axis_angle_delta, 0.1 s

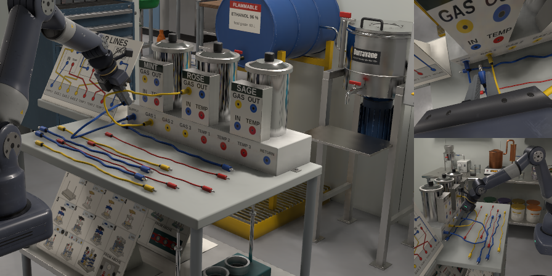R 636 183 124, 53 -1 -85, -1 -100 0, 15. Base. Camera -716 -1407 703, 70 64 -32, 68 -73 2

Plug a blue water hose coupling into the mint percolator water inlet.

position: 0.3 -0.1 0.1; rotation: 0.41 0.27 -0.87 0.1; gripper: 0.0
base: 0.0 0.0 0.0
